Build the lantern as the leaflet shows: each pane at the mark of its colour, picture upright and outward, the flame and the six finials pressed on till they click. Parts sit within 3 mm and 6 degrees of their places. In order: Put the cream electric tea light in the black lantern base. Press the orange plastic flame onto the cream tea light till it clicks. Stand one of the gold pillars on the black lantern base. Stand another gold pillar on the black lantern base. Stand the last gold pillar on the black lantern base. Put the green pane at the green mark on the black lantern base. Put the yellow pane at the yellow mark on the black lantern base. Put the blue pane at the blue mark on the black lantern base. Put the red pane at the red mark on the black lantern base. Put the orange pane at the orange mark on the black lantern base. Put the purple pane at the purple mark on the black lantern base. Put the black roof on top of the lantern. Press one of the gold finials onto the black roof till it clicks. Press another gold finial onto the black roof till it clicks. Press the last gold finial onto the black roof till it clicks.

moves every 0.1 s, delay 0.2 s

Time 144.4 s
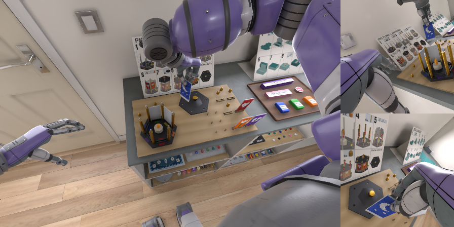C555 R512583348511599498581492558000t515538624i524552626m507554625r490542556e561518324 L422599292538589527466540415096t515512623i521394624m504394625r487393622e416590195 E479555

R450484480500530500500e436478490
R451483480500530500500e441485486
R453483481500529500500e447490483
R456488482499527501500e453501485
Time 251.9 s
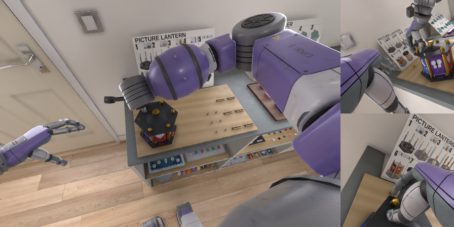C555 R474605337496600506503495600031t515521625i524567625m507567625r490540566e546536325 L422599292538588527466540415096t515512623i521394624m504394625r487393622e416590195 E479555

R501479507t500505500
R502487515499500499500t500506500
R504501528
R507512540498500498500
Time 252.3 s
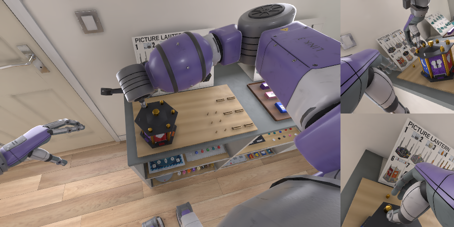C555 R474597339496600506503494600029t515523625i524567625m507567625r490540566e548533326 L422599292538588527466541415096t515512623i521394624m504394625r487393622e416590195 E479555

R508519545497500498500
R508521546497500499500
R507525537498500499500
R505530527
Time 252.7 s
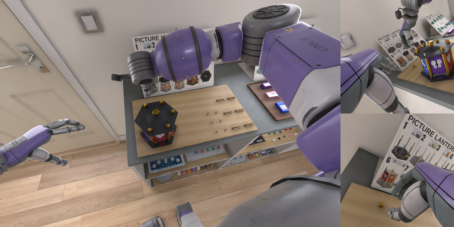C555 R477603356499600501503499600025t515527625i524567625m507567625r490540566e550533325 L422599292538588527466540415096t515512623i521394624m504394625r487393622e416590195 E479555

R502536516
R500538506
R500536501
R500529499
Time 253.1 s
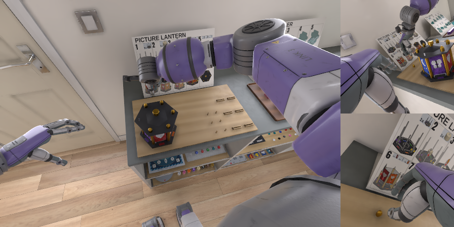C555 R479619367500600500503500600025t515527625i524567625m507567625r490540566e547541324 L422599292538588527466540415096t515512623i521394624m504394625r487393622e416590195 E479555

R500522500500500500500
R500516500
R500509499
hold
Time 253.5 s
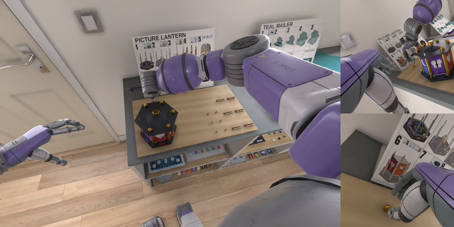C555 R479629367500600500503500600025t515527625i524567625m507567625r490540566e544547323 L422599292538588527466540415096t515512623i521394624m504394625r487393622e416590195 E479555

R500500500
hold
hold
R500506500
R500513499
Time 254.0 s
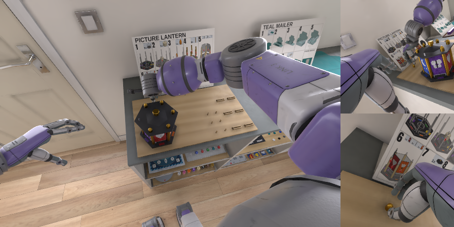C555 R479630366500600500503500600025t515527625i524567625m507567625r490540566e544547323 L422599292538588527466540415096t515512623i521394624m504394625r487393622e416590195 E479555

R501515499
R500511499
R500505500
R500502500
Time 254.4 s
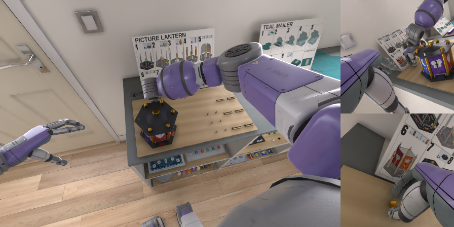C555 R480635366500600500503500600025t515527625i524567625m507567625r490540566e543550322 L422599292538588527466540415096t515512623i521394624m504394625r487393622e416590195 E479555

hold
hold
Rt500505500i499495500m500495500
hold
Rt500505500i500495500m500495500
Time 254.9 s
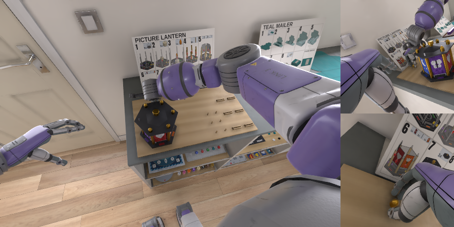C555 R479636366500600500503500600025t515527625i524567625m507567625r490540566e543551322 L422599292538588527466540415096t515512623i521394624m504394625r487393622e416590195 E479555

Rt500505500i500495500m500495500
Rt500505500i500495500m500495500
Rt500505500i500494500m500494500
Rt500501500i500494500m499499500
